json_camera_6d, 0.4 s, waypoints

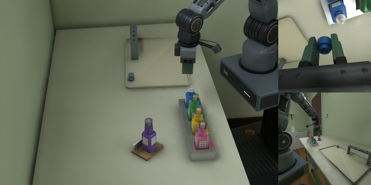R 175 -89 1672, 3 80 59, -10 59 -80, 27. Base. Camera 1082, -3 -81 -58
{"arm": {"position": [0.175, -0.089, 1.672], "rotation": [0.994, 0.037, -0.101, -0.103, 0.593, -0.798], "gripper": 0.027}, "base": [0.000, 0.000, 0.000]}

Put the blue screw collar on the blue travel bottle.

{"arm": {"position": [0.183, -0.041, 1.650], "rotation": [0.982, -0.137, 0.133, 0.188, 0.572, -0.798], "gripper": 0.000}, "base": [0.000, 0.000, 0.000]}
